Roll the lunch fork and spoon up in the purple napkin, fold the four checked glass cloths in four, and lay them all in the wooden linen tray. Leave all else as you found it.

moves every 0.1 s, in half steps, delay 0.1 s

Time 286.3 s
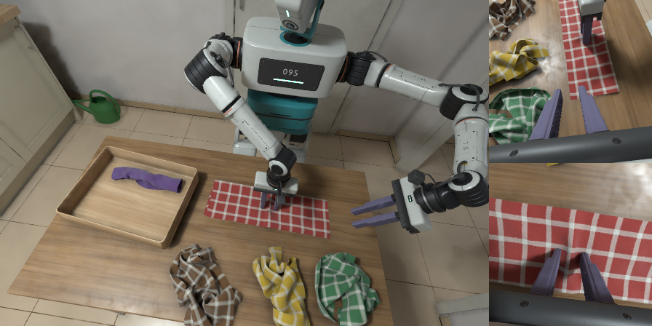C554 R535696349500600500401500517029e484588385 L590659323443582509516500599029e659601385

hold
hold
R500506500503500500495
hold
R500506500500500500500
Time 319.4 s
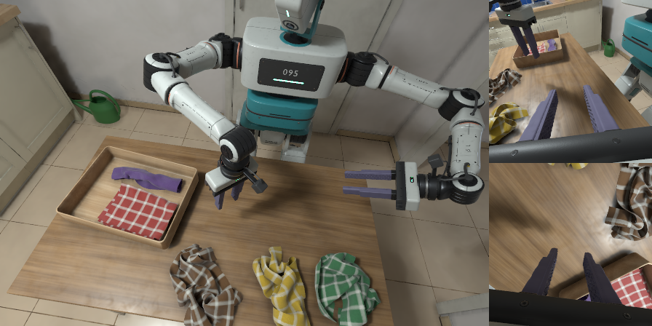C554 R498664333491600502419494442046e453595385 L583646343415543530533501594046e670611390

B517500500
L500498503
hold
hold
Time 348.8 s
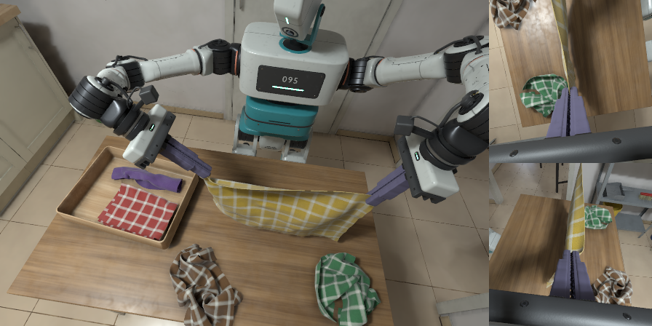C554 R488619331573567488484500401003e423607404 L580618315482598503516500599002e631566376

hold
hold
hold
hold
hold
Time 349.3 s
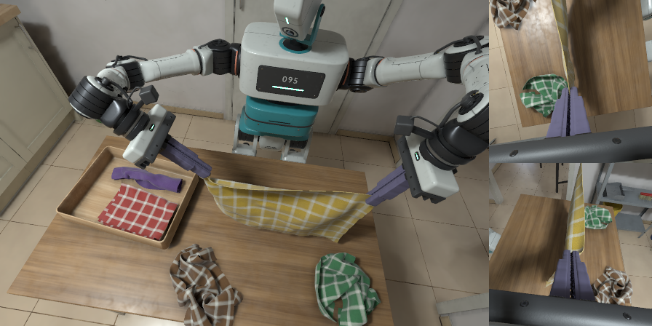C554 R488619331573567488484500401003e423607404 L580618315482598503516500599002e631566376

hold
R499502498499500490500 L500504500
R499506498497500481500 L499506498
R499508498496500477500 L499508498
R499506498496500477500 L500508497
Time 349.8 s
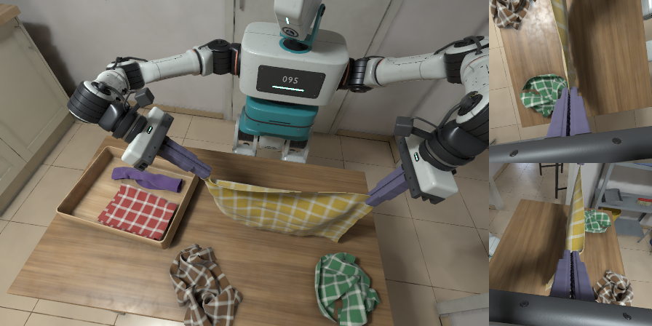C554 R487619330578562487484500401003e422610406 L580619315482598503516500599002e631566376

R499504498496500477500 L500508497
R499506498497500479500 L500508497
R499506498497500479500 L500506500
R499506498496500477500 L500506500e506510492
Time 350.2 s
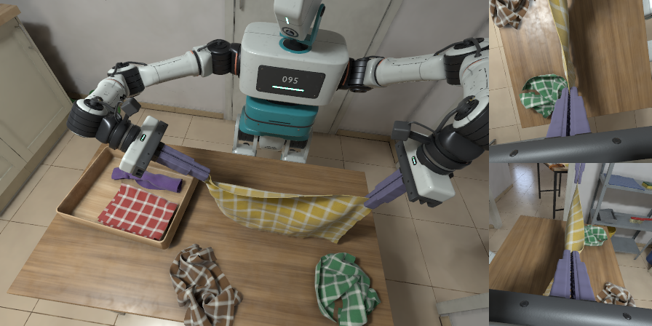C554 R487621330588545485484500401003e419617410 L580621315483598503516500599002e631567376

R497506500496500477500 L499506498
R497504497496500477500 L500508497
R496504498496500477500 L500508497
R497504500497500479500 L500508497
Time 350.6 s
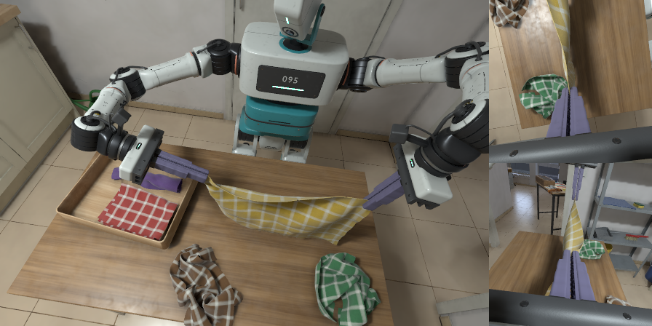C554 R487622330595529484483500401003e418623413 L580622314483598503516500599002e632569374

R497504500498500488500
R499502498499500496500
hold
hold
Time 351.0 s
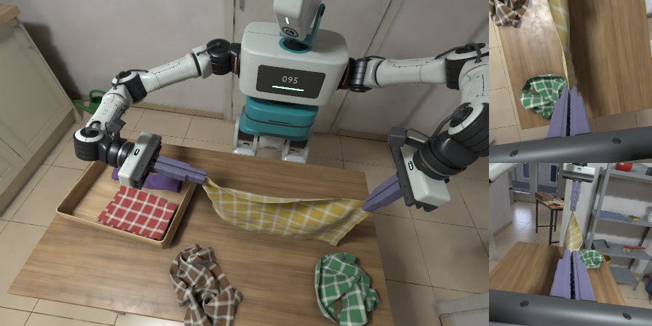C554 R486623330596521484483500401003e418625414 L580623314483598503516500599002e632569374

hold
hold
hold
hold
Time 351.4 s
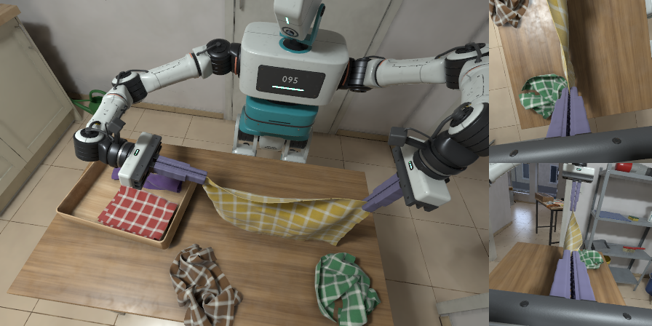C554 R486623329596521484483500401003e418625414 L580623314483598503516500599002e632569374

hold
hold
hold
hold
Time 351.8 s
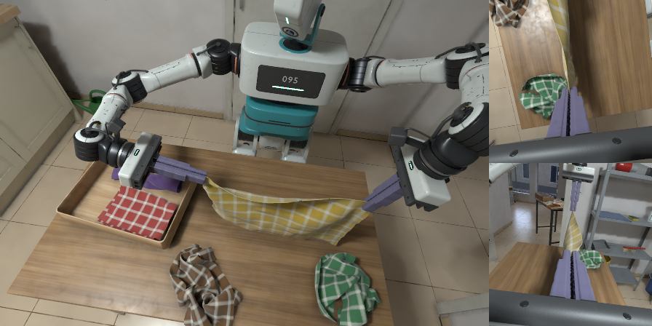C554 R486623329596521484483500401003e418625414 L580623314482598503516500599002e632569374

hold
hold
hold
hold
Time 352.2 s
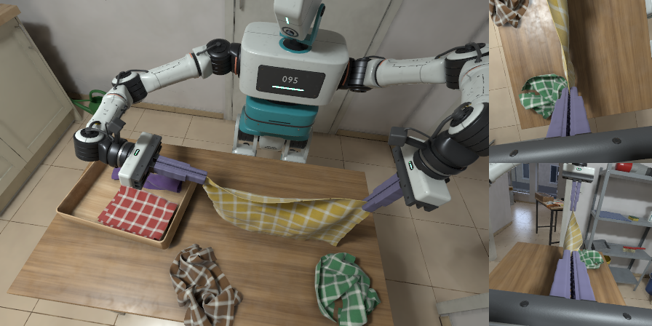C554 R486623329596521484483500401003e418625414 L580623314483598503516500599002e632569374

hold
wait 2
R497500503
R494502502 L500502500
R491502502
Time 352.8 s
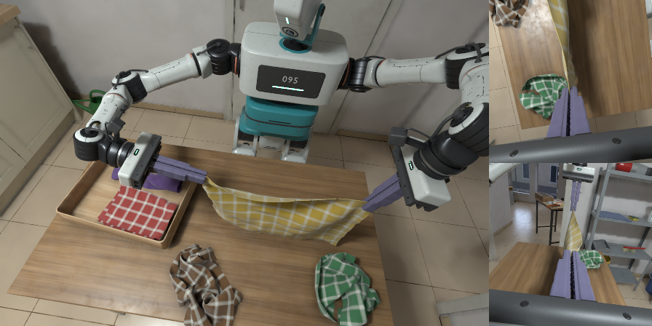C554 R486623330596521484483500401003e418625414 L580623314482598503516500599002e632569374

R490502501 L500504500
R491502502
R491502502
hold
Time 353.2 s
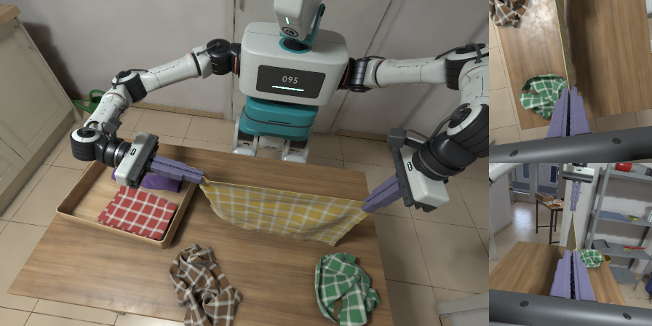C554 R483623330596521484483500401003e418625414 L580624314482598503516500599002e633569374

hold
R500502500
hold
hold
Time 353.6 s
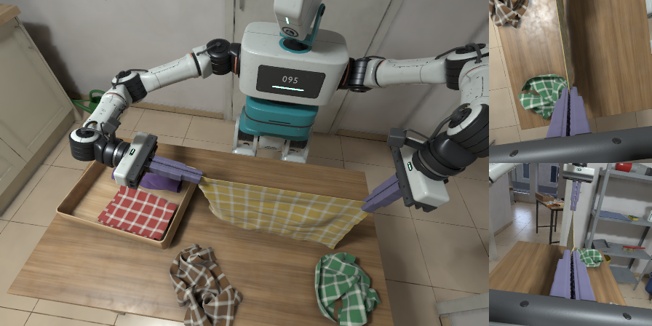C554 R483623330596521484483500401003e418625414 L580624314482598503516500599002e633569374

hold
hold
hold
hold
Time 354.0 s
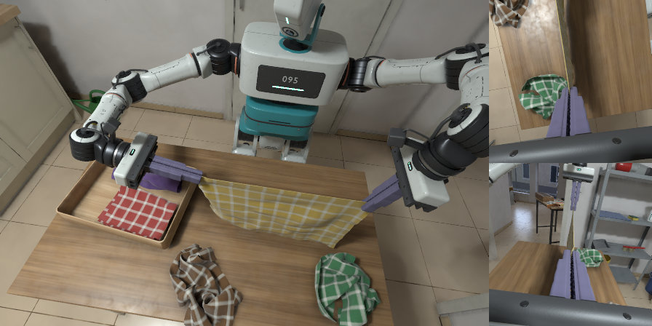C554 R483623330596521484483500401003e418625414 L580624314482598503516500599002e633569374

hold
hold
hold
hold
hold
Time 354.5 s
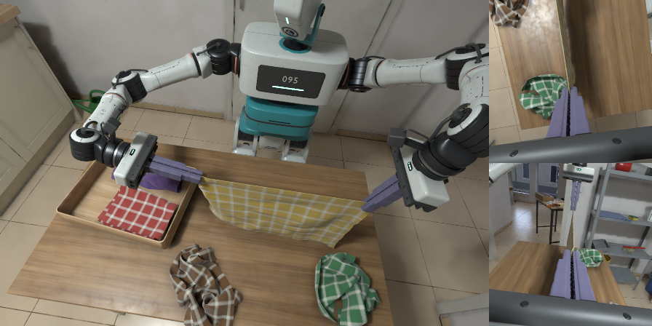C554 R483623330596521484483500401003e418625414 L580624314482598503516500599002e633569374

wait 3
R501512510 L502514509
R503524519 L503526519
R504526526 L505526527
R502522530 L506520532
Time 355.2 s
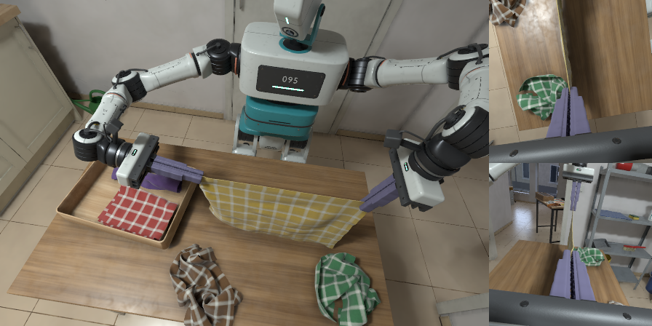C554 R484627333596521484483500401003e416627419 L580627317483598503516500599002e637570376

R503516534 L506518535
R507514536 L507514536502502499500
R507514536503498500500 L508514538503502497500
R506514537504498499500 L508516538506500498500
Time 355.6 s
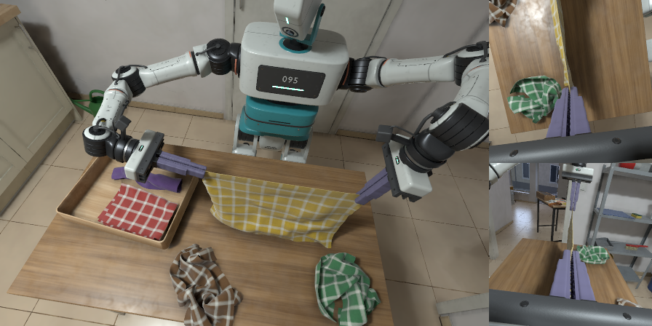C554 R485631340596521484483501401003e414627426 L582631325483599503517500599002e643570380

R506514537506500500500 L507516539507500499500
R506516537506500500500 L507516539507500499500
R504516536506498500500 L507518536507500499500e522514505
R506520535507498502500 L507520533e524518503
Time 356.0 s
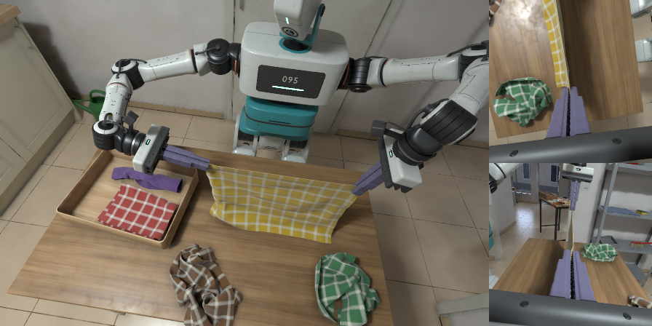C554 R486634348596521485483504402003e412625434 L583635333484598507517496599002e648572381

R504522533508498506500 L507522533507500499500e518512506
R504524533508498509500 L506522535
R504524533508498509500 L504524533506500498500
R506524535508498509500 L506524532506502498500
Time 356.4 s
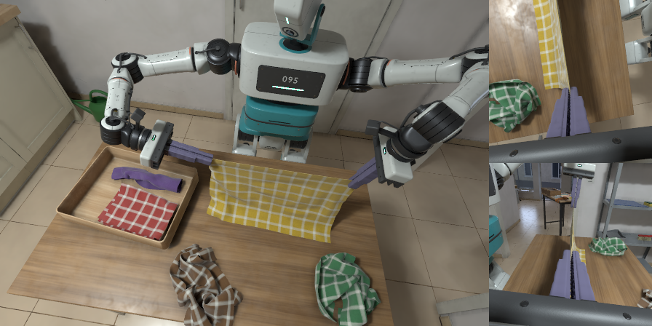C554 R488639356595527487484509402003e411623439 L584640341484598511516492598002e652574383

R504526533508498509500 L507524533507502499500
R504526533506498508500 L507524533506500500500
R504524533506500508500 L507524533506500500500
R504524533508500509500 L507524533506500498500
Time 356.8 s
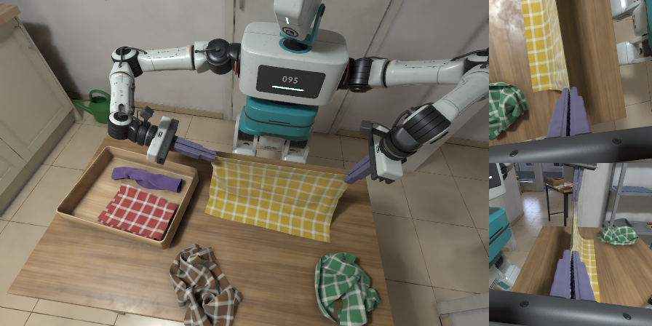C554 R489644362594532489484513402003e410621443 L586645347485598515517488598002e654576384

R504524533508498509500 L506526532506500498500
R503526534508498509500 L506526532507500499500
R504528533508498509500 L507526530507500499500e514524498
R505528530506498510500 L506528529507500499500
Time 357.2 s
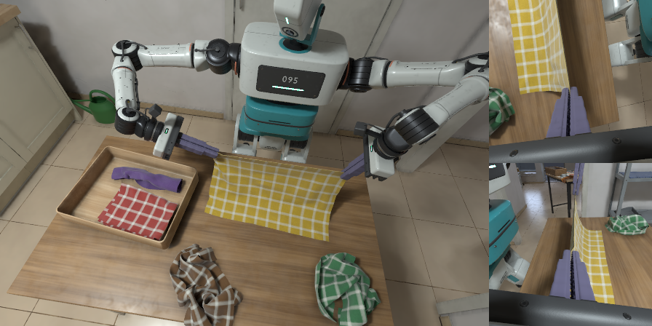C554 R490650371591540492484517403003e410618449 L587651355485597520516483597002e658580385

R503528529506496510500 L506528529509500498500
R502530530506496510500 L506528529509500498500
R502530530506498510500 L506528529509500498500
R503530529506498510500 L506530529509500498500
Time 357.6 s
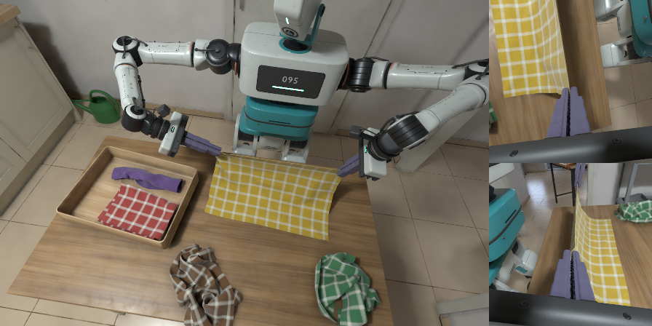C554 R491656377588547495484521403003e410616452 L588657361486596525516477596002e660583385

R503530529506496510500 L506530529507500499500
R503530529506496510500 L506530529506502498500
R502530530505498512500 L508528528507502496500e509528492
R502530530505498512500 L506528526509500498500e510528494
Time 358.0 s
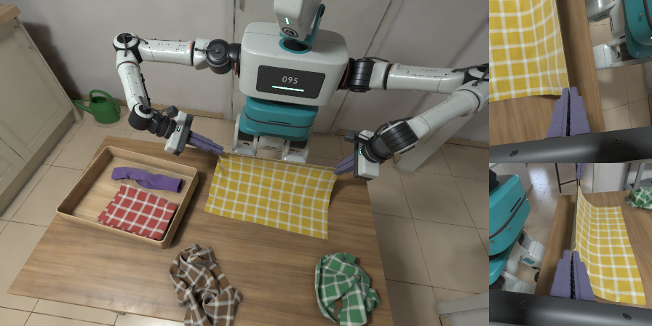C554 R492663384585553499485523404003e410615454 L589664368488594531516472594002e662588384

R503530529506498510500 L508530528507500499500
R502528527506498510500 L506528526506500498500
R500518518 L503516516504500499500
hold
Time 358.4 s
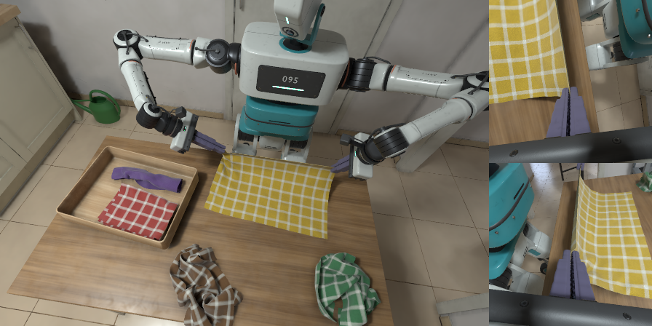C554 R493669390581559502484526405003e410613456 L590670374488593536516466593002e663591384

hold
hold
hold
R496496483 L500496482502500499500
R496492467 L496494464503500497500
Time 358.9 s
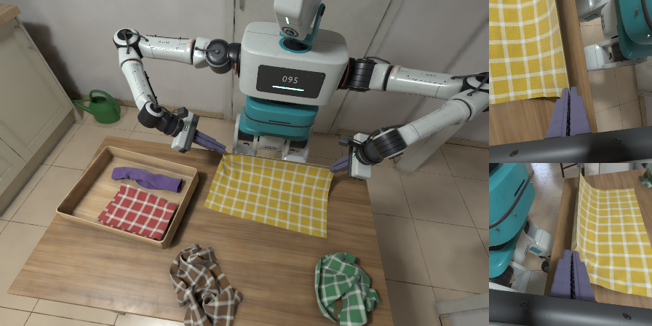C554 R493669389581559502484526405003e410614455 L590670373488592536516466593002e663591383

R495492460501498502500 L495494457
R493492461 L495494457502500499500
R494494463500500503500 L493492458502500499500
R493496464501500504500 L493494458502500499500
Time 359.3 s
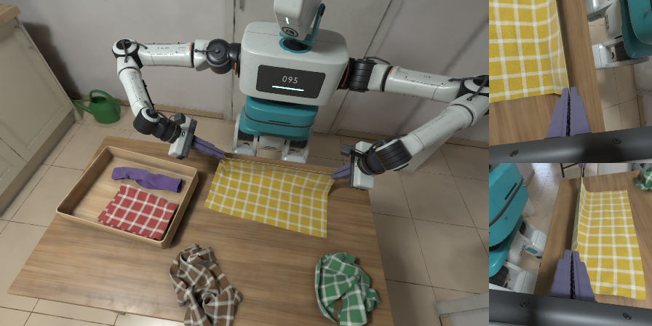C554 R492668381580560504484526405003e410620447 L588668364489592538515464592002e657590378

R492500462 L493498458502500499500e472492479
R492504462500500503500e503512466 L493502458503500500500
R491506465 L493504458
R493508464500500503500 L493506458502500499500
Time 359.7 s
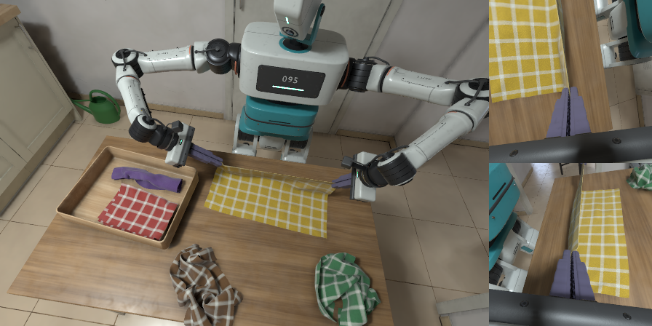C554 R491668373579561504484526405003e410623441 L587668356489591540515462591002e653590374

R494512465 L495510460503502497500
R493514467500500503500 L495512460
R493518467501500504500 L494514463502500499500
R493520470 L494516465503500500500
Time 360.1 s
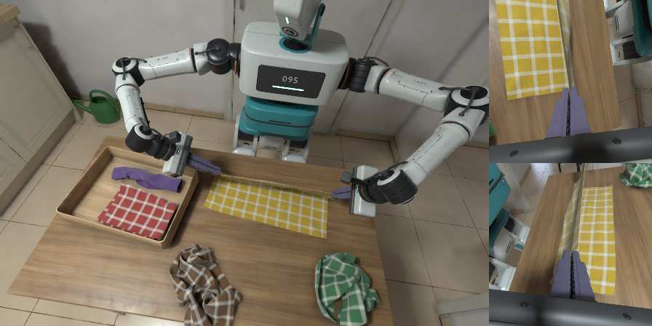C554 R490671365578563504484526405003e412627432 L585671346490590542516459590002e645592368

R493522470500500503500 L494520465504500499500
R494522471500500503500 L494522465
R494524474 L496526467502500499500
R494526474500500503500 L496526467502500499500
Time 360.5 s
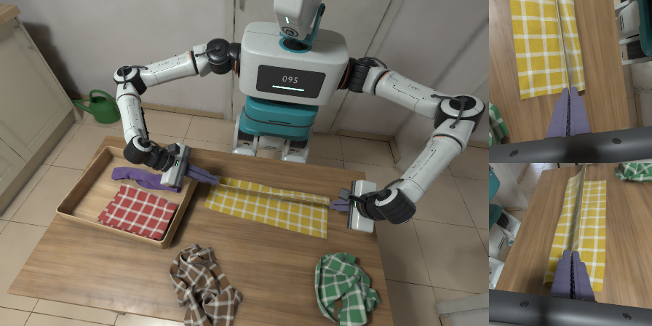C554 R489676359577563505484526405003e414630427 L584676339490589545515457589002e639597363

R495528475 L495528470502500499500
R493528477500498503500 L497530471502500499500
R495530478501498504500 L499532474504500499500
R496532480501500504500 L498534476
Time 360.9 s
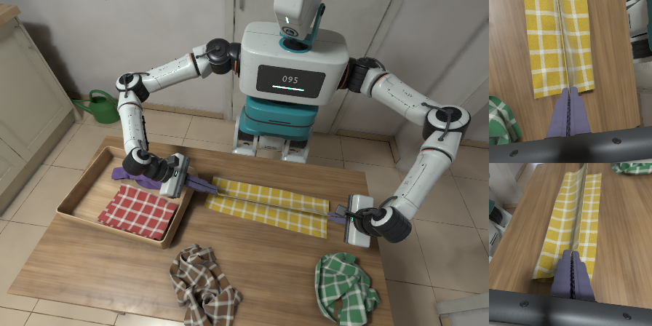C554 R488683353576565506485527405003e417634421 L583683333490587548515454587002e632602359

R494532481 L497536479503500497500
R494532481500500503500 L497534479503500497500
R496534483501500504500 L499536480504500499500
R495532485500500506500 L499534483504500499500
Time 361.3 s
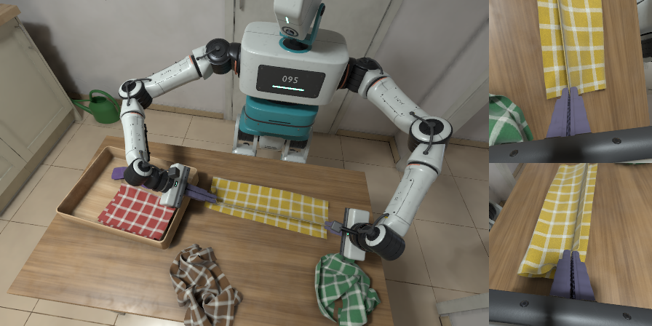C554 R487690349575566506484527405003e419637417 L582690328490586551515451586002e625610356

R495520491 L499520490
hold
L502500499
hold
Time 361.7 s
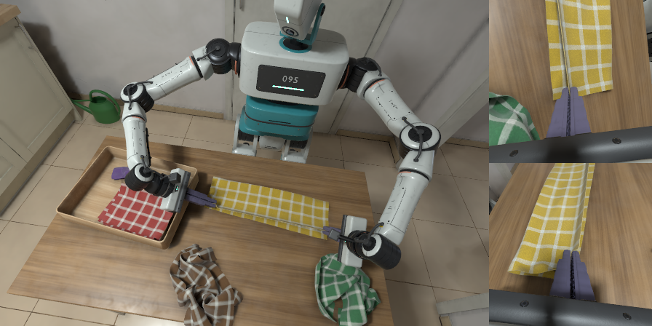C554 R487692348574567506484526405003e420637416 L582693327491585551515450585002e622612356

hold
R498504507 L500500497
R499502511501498504500
R499502514 L500500497
R500502516
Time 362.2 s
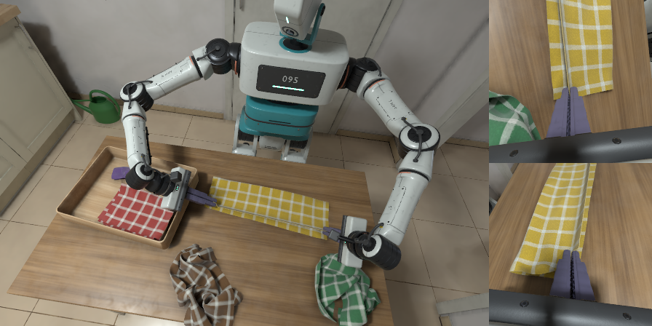C554 R487691349573568506484526405003e419637417 L582693327491585551514450585002e621612355

hold
L502498499
hold
hold
R500500500500500500500
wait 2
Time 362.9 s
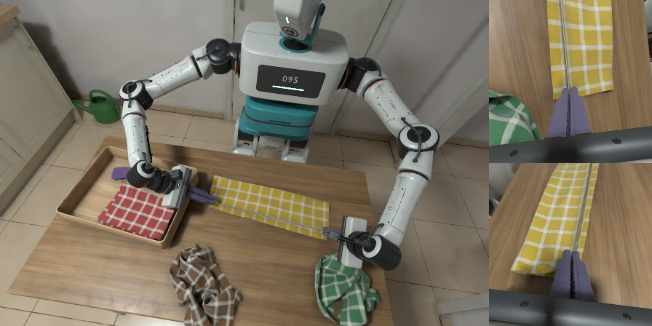C554 R488691350573568506484526405003e419637418 L582693327491585551515450585002e621612355

hold
R500500500
hold
hold
hold
R500500500500500500510 L502500499500500500510
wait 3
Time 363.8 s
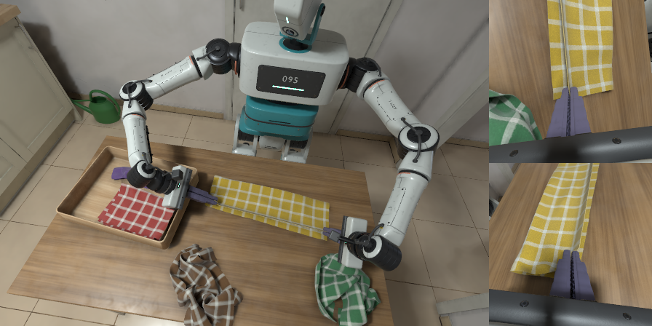C554 R488691350574567506484526405003e419637418 L582693326491585551514450585012e621613355

hold
R500500500
R500500500500500500497
hold
R500500500500500500509
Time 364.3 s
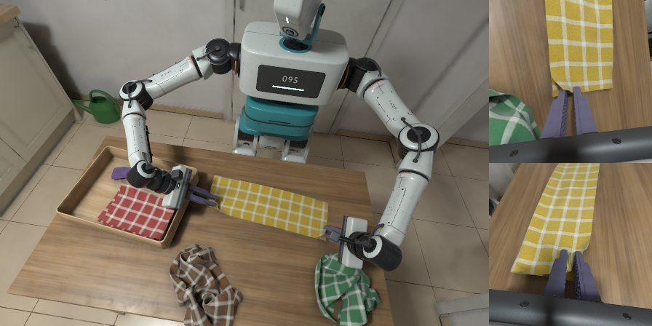C554 R488691350573568506484526405011e419637418 L582693326491585551514450585012e621613355

hold
hold
hold
hold
